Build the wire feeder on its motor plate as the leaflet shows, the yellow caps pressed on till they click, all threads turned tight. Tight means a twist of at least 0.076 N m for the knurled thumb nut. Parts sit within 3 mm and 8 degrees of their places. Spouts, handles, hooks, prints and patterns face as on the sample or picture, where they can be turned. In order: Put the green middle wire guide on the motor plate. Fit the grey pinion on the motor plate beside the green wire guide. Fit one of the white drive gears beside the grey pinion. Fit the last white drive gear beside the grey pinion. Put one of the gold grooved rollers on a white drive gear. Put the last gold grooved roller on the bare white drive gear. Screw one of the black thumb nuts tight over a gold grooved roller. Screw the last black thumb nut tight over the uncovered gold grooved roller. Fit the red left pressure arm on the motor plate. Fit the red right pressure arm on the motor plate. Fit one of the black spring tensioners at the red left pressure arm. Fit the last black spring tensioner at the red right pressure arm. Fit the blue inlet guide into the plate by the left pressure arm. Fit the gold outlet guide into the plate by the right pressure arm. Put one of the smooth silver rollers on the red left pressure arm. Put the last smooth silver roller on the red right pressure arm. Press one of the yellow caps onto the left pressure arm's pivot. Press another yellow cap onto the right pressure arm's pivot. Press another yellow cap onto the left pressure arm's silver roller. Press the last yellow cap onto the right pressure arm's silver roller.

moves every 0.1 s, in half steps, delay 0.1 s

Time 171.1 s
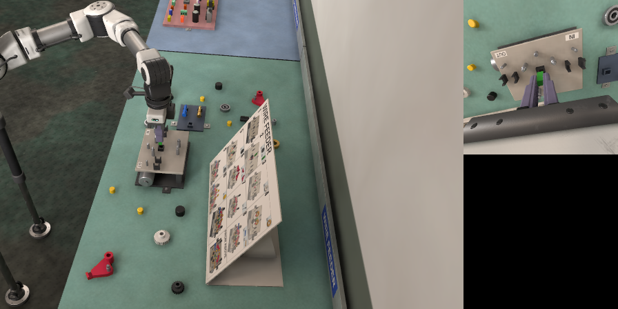C544 R467726501500600500503500600011e417672576

R500512500
R500512500
R500510500
R500510500
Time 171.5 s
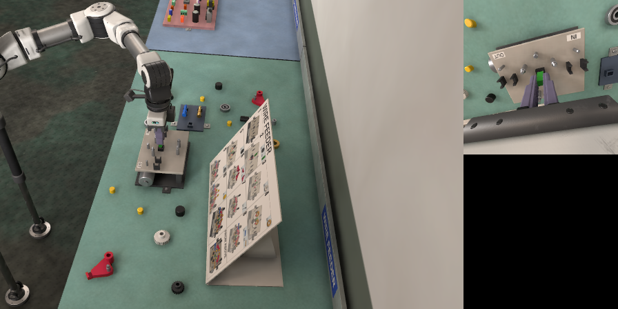C544 R467728501500600500503500600011e417673576

R500512500
R500516500
R500520500
R500522500
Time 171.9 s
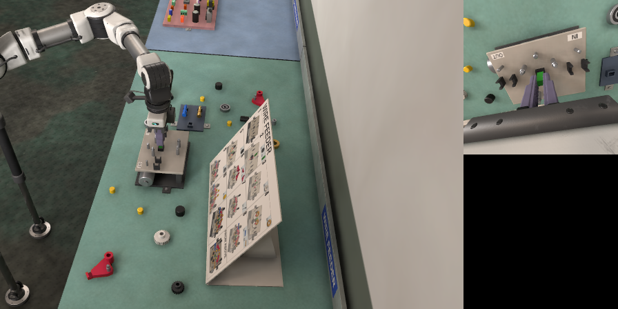C544 R467729501501600500503500600011e417674576

R500526500
R500528500
R498532500
R498534500
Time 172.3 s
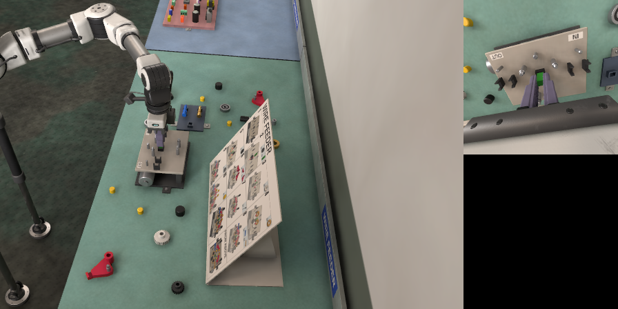C544 R467730501501600500503500600011e417674576

R500534500
R500536500
R500542500
R500546502
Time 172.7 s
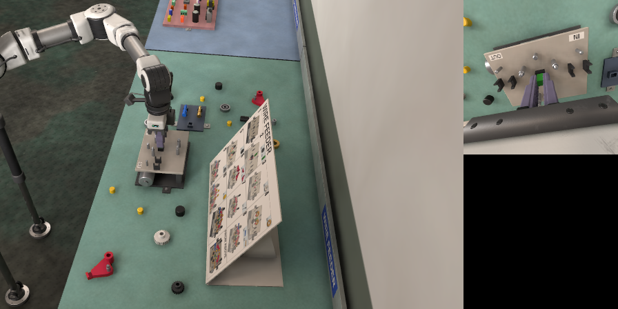C544 R467731501501600499503501600011e418675576

R502506500500500502500
hold
hold
hold
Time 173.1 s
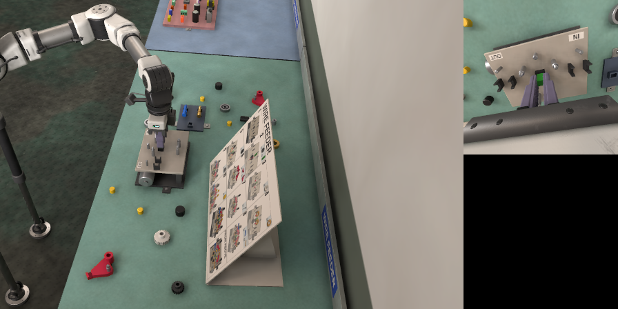C544 R467731501500600500503500600011e418674576

hold
hold
R500502500
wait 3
R500502500500500500510
R500502500500500500505
hold
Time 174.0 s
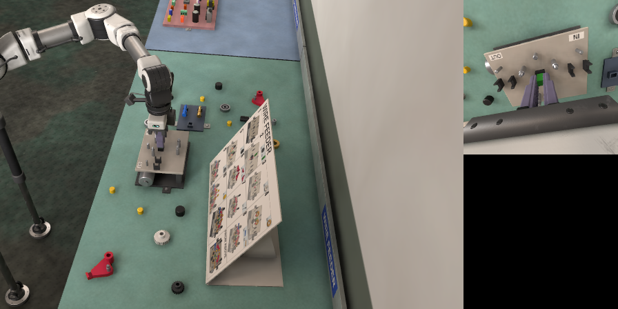C544 R467731501500600500503500600011e417674576

hold
R502500500
R500492500
R498484500
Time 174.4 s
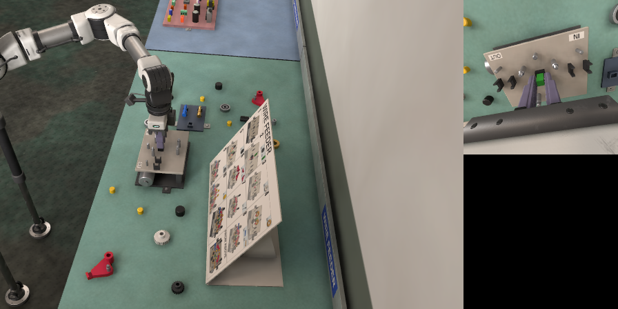C544 R467731501500600500503500600016e417674576

R498470498
R499460494
R497464476
R494476454500500502515
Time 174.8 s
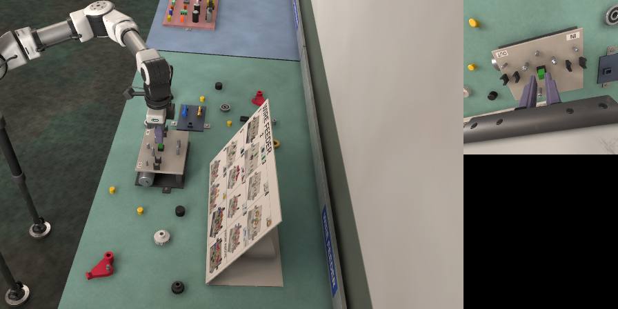C544 R467724500500600500503500600016e417672576

R491488428
R490494412
R489498402
R489500398
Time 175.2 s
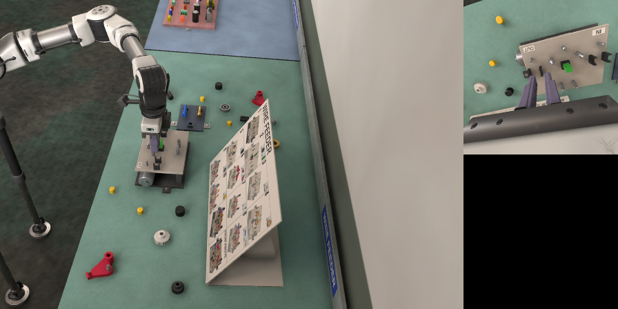C544 R465722484499600500503500600021e421670565

R487508399
R488518404500502498500
R491528418
R493536436
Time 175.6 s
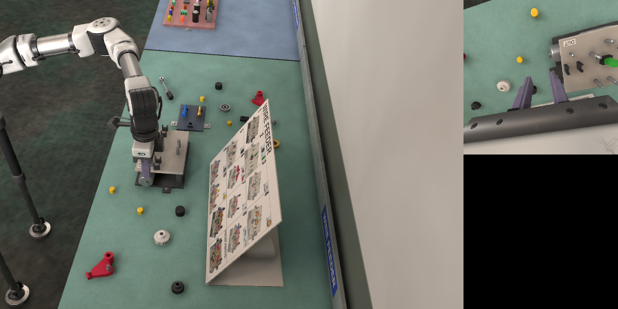C544 R462725462500600500504500600031e427671544

R496534460
R497524478
R500512492
hold
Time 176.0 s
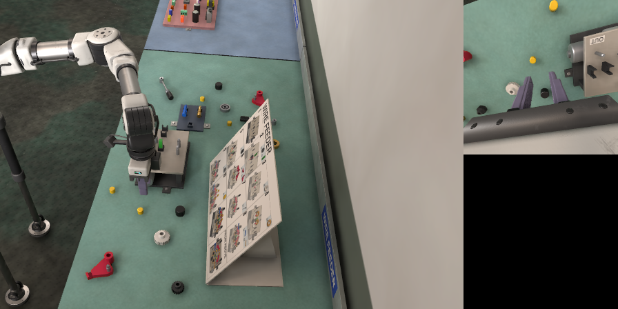C544 R462730456500600500504500600031e427673539

hold
hold
B501499500
B506494499
B513486497
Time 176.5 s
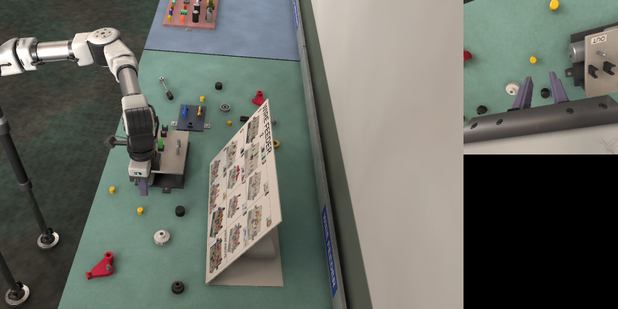C544 R463730455500600500504500600031e428674538

B520478495
B525471494
B530466493
B534462492
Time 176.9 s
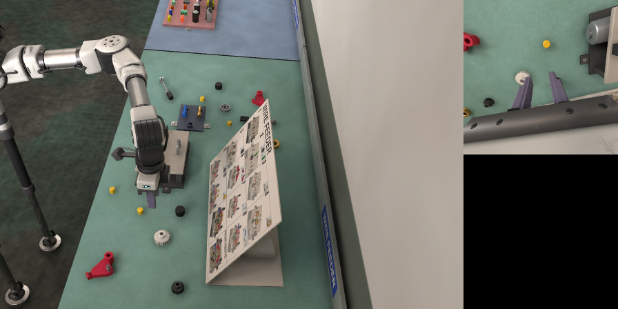C544 R470730443500600500506500600031e435674529

B536460492
B536460492
B534462492
B531465493
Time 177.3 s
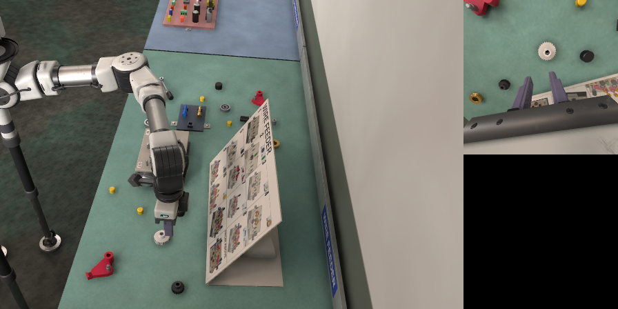C544 R483730422500600500508500600031e450674509

B527470494
B522475495
B516482496
R498498501 B509490498
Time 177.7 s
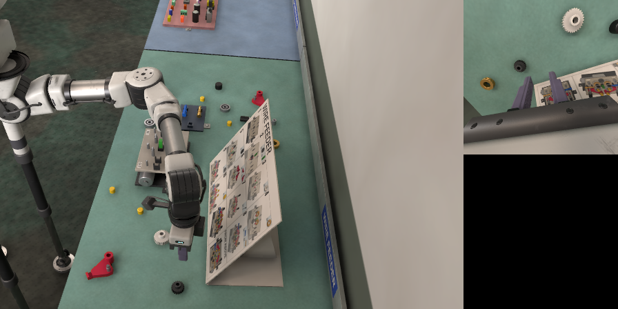C544 R492731406500600500510500600031e462674492

hold
hold
hold
hold
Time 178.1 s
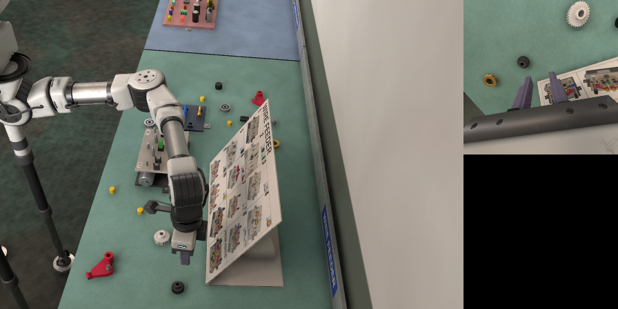C544 R493730405500600500510500600031e464674489

hold
hold
R495502491500498500500
R490506480
R483512467500494500500
